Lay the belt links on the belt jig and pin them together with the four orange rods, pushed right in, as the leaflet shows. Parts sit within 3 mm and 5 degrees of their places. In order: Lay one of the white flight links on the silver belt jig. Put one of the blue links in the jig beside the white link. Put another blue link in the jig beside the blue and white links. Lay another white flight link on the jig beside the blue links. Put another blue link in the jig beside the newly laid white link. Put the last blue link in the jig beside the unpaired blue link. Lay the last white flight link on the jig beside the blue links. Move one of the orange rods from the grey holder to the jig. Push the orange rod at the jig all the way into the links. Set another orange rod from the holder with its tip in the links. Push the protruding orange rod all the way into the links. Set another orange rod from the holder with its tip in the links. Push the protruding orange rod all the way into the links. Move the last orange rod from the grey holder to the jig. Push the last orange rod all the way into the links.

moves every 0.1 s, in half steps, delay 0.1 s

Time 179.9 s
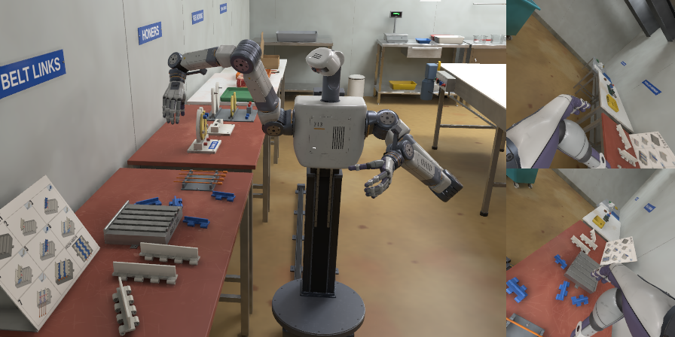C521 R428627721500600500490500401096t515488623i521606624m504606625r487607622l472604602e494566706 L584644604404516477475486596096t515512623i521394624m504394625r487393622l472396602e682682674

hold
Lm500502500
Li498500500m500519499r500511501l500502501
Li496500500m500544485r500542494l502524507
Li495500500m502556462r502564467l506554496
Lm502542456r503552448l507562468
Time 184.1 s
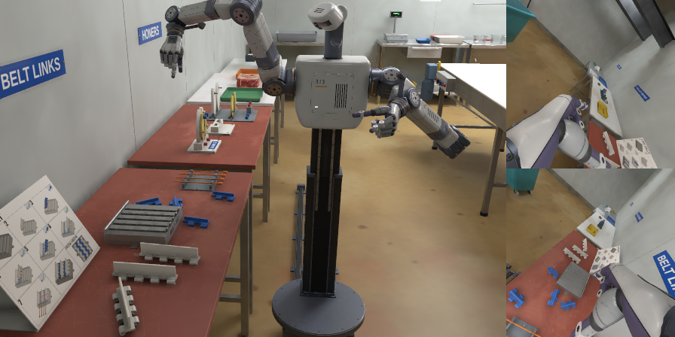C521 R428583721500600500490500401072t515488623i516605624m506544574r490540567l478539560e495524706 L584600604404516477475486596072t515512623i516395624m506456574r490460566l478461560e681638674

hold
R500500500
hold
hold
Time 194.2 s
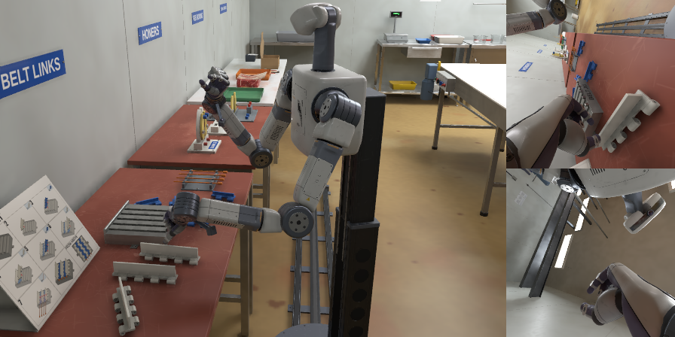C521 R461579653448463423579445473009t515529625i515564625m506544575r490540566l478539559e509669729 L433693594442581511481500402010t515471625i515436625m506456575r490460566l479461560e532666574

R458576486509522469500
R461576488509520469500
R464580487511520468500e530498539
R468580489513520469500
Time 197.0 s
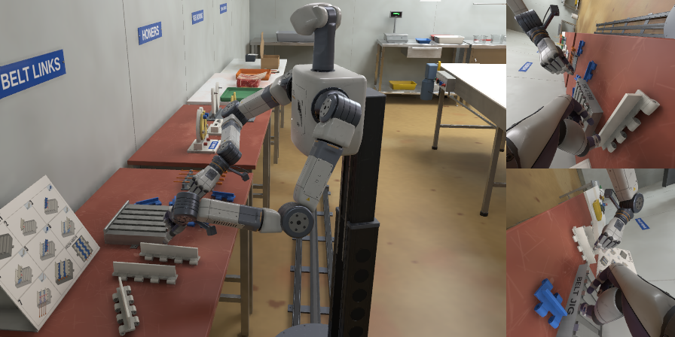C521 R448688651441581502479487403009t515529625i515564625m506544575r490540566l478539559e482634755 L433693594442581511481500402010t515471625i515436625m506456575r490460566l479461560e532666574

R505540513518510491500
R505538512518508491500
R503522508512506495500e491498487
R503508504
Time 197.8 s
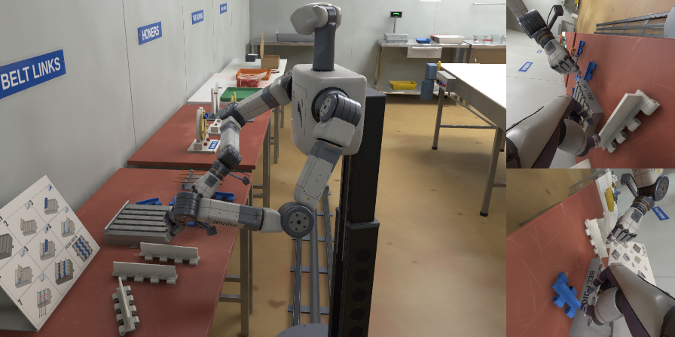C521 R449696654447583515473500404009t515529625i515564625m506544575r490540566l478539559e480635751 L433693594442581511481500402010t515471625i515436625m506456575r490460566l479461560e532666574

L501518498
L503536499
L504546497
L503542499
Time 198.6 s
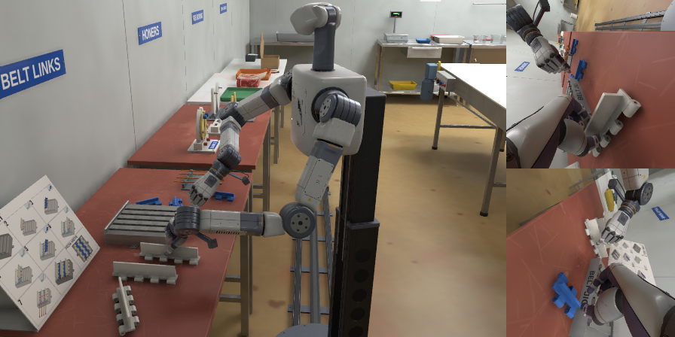C521 R449696654447583515473500404009t515529625i515564625m506544575r490540566l478539559e480635751 L434703594442581511481500402010t515471625i515436625m506456575r490460566l479461560e533667575

Lt500494500i500504501
hold
Lt500494500i500505500
Lt500494500i501508500
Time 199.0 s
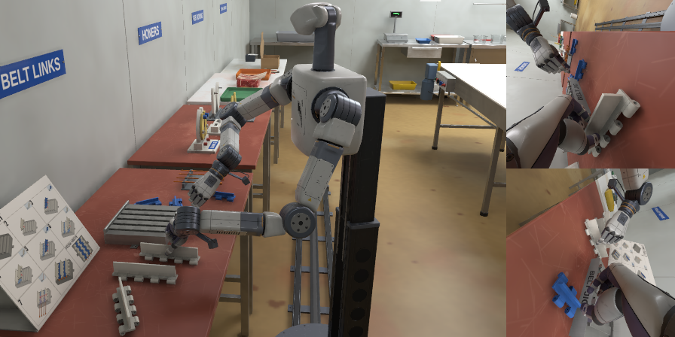C521 R449696654447583515473500404009t515529625i515564625m506544575r490540566l478539559e480635751 L434704594442581511481500402004t515466625i515439626m506456575r490460566l479461560e533667575

Lt500495500i501507500
Lt500495499i501507499
Lt500498499
Lt501493498i502508497m500500498r500500499l500500499
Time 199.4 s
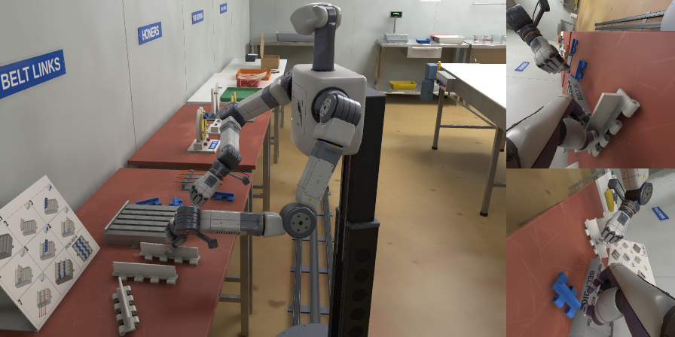C521 R449696654447583515473500404009t515529625i515564625m506544575r490540566l478539559e480635751 L434704594442581511481500402000t515463625i516445626m506456574r490460566l479461560e533667575

L500496500t501491497i502510497m500500497r500500497l500500497
L500482500i501509497m500500497
L500460500m500500497r500500497
L492432507500498500500m500500497r500500497l501499498e486494497
L480412517m500500497l501499498e470488503
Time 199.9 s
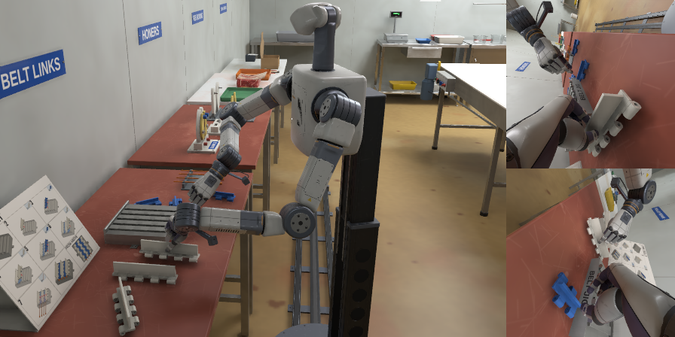C521 R449696654447583515473500404009t515529625i515564625m506544575r490540566l478539559e480635751 L434698594442581511482500402000t515462624i516446626m506456571r490460563l479461557e532666574

L462424537503496499500m500500497r500500497l501499498e455482509
L445450553504496497500m500500497r500500497l500500498e447472499
L432476567504496497500e442464491
L423492571503494499500m500500497r500499498l500499498e436456493
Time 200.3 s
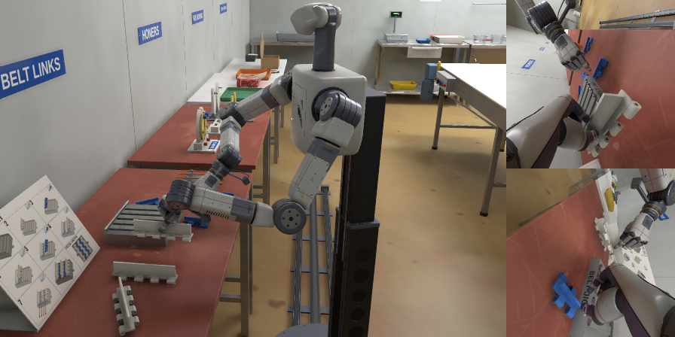C521 R449695654447583515473500404009t515529625i515564625m506544575r490540566l478539559e480635751 L427685602443581510484501401000t515462624i516446626m506456567r490460560l479460554e525663575

L420500577503494499500e432450502
L423500576503494499500e431448513
L432506565503494499500m500499499r499499499e439458528
L448514550503494499500
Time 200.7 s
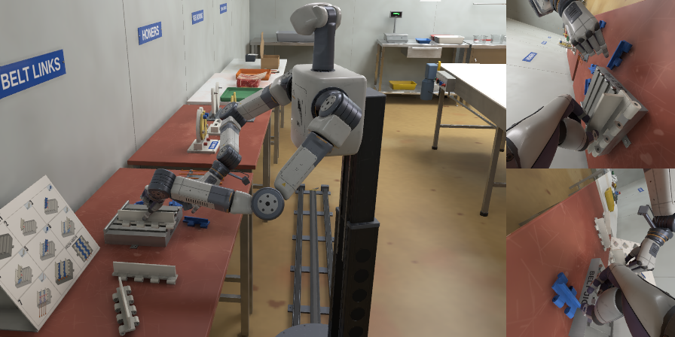C521 R449696654447583515473500404009t515529625i515564625m506544575r490540566l478539559e480635751 L409684619444582509489503401000t515462624i516446626m506456565r490459558l479459552e507650577

L466516532
L483514516502498501500
L495510506
hold
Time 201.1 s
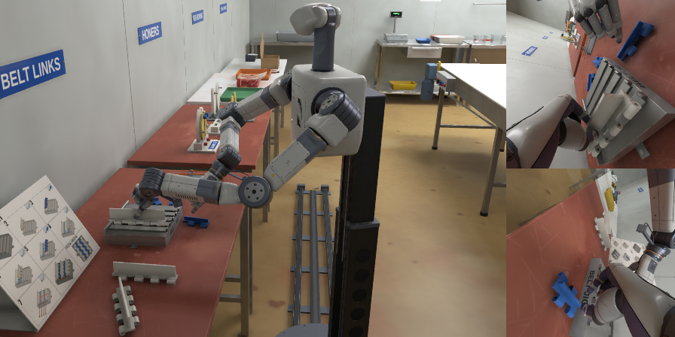C521 R449696654447583515473500404009t515529625i515564625m506544575r490540566l478539559e480635751 L402687625444583509491505401000t515462624i516446626m506455564r490458558l478459552e503648582

hold
hold
L499502497502500501500
L499506497504502502500
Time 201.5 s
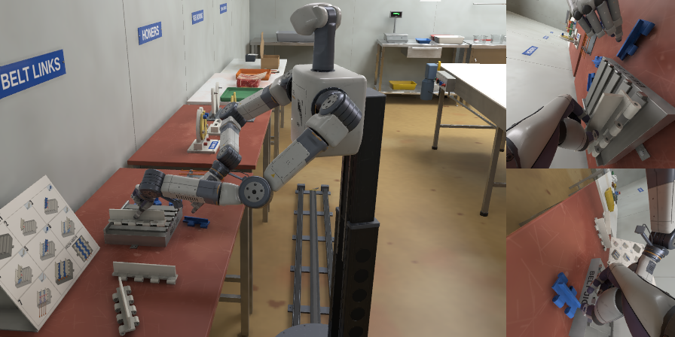C521 R449696654447583515473500404009t515529625i515564625m506544575r490540566l478539559e480635751 L402687625444582509491505401000t515462624i516446626m506455564r490458558l478459552e503648583

L502508496505502503500
L501508498505500503500
L499512497504500502500
L500512500
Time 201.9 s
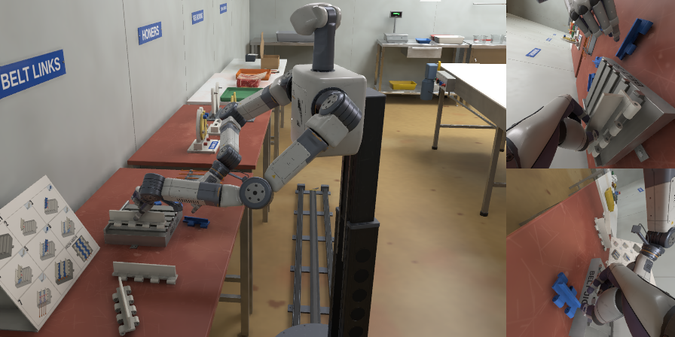C521 R449696654447583515473500404009t515529625i515564625m506544575r490540566l478539559e480635751 L402689625443581512490508401000t515462624i516446626m506455564r490458557l478459552e504649583

L502510501
L500508500
L500506500
hold
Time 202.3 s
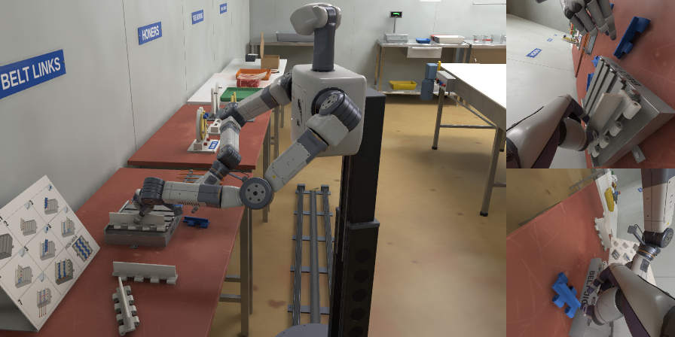C521 R449696654447583515473500404009t515529625i515564625m506544575r490540566l478539559e480635751 L402691625443581513490509401000t515462624i516446626m506455564r490458557l478459552e504649583

hold
hold
R500506500 L500504500
R500516500 L502508501500498500500
R503532499 L501510503
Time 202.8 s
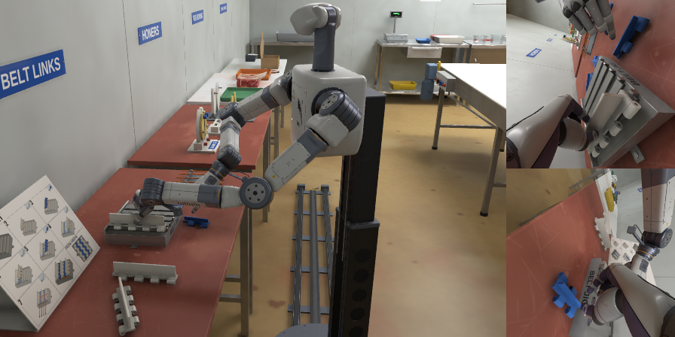C521 R449696654447583515473500404009t515529625i515564625m506544575r490540566l478539559e480635751 L402692625443581513490509401000t515462624i516446626m506455564r490458557l478459552e504649583

R503544499 L500510500t501494498i501506498r500499500
R500538500 L500506500t500498499i500502499r500499500
R500526500 Lt500501500i500499500r500501500
R500512500 L500500500498500499500t500503500i500497500r500501500
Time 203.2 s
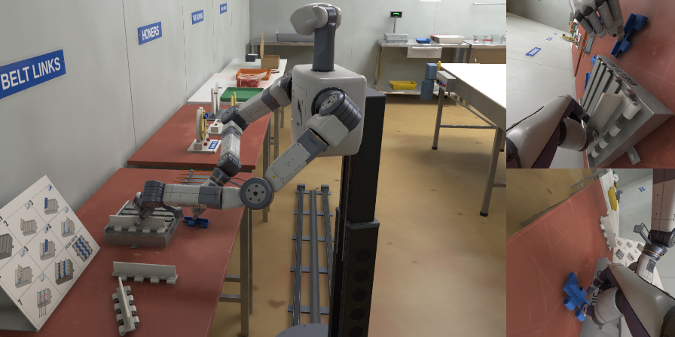C521 R449704654447583515473500404009t515529625i515564625m506544575r490540566l478539559e483639750 L402694625442581512491509401000t515463624i516445626m506455564r490458558l479459552e504650584

L500500500t500505500i499495500
Lt501509500i499490499m500500502r500500503l500502502
Rt500506500i500495500 Lt500506500i499492499m500503505r500501504l501502503
Lt500503500i499495500m500501504l501502503
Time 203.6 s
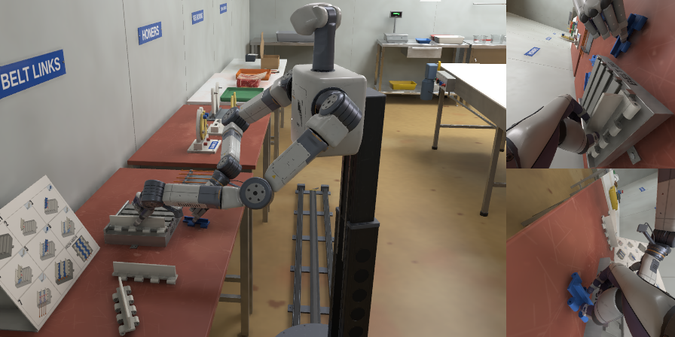C521 R449705654447583515473500404009t515529625i515564625m506544575r490540566l478539559e483640750 L402694625443581512491508401008t515469624i515438625m506455565r490459559l478460553e504650584

Rt500506500i501495500 Li500499500l500501505
Rt500506500i501494500 Li500501500m500500502r500500502l500500504
Rt500505500i501495500 Lm500500502r500500502
Rt500505500i500494500 Lm500500502r500500502
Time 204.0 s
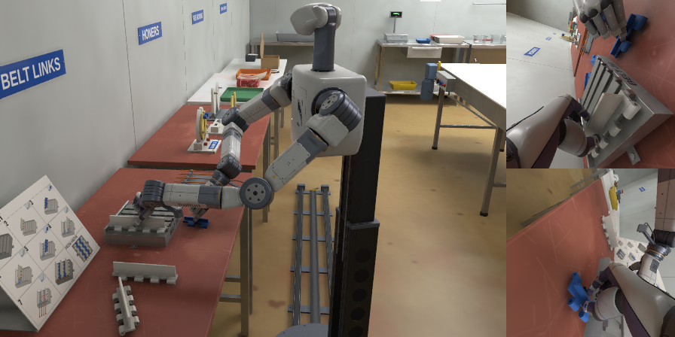C521 R449705654447583515473500404000t515537625i516557626m506544574r490540566l478539559e483640750 L402694625443581512491508401010t515471624i515436625m506457569r490460563l478461558e504650584

Rt500502499i500498499 Lm500500502r500500502
Rt501506498i501494498m500500498r500500499l501500499 Lm500500502r500500502
Rt501508497i501492497m500500497r500500497l501500497 L500498500m500500502r500500502
Rt501509497m500500497 L500482500m500500502
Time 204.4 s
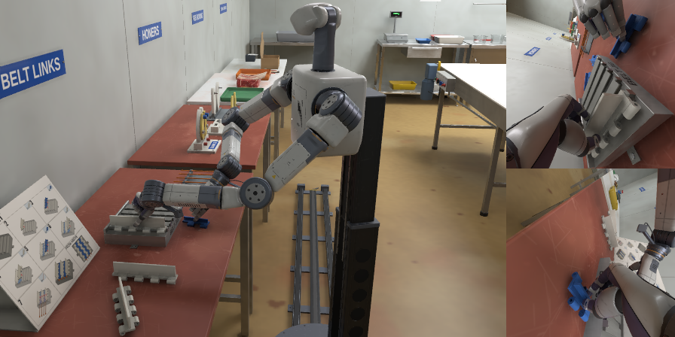C521 R449705654447583515473500404000t515538625i516556626m506544574r490540565l479539559e483640750 L402694625443581512491508401009t515471624i515436625m507457571r490460565l479461559e504650584

Rm500500497r500500497 L500462500i500499500m500500502
Rm500500497r500500497l501500498 L500444500m500500502
Rm500500497l501501498 L501442498
L504462488
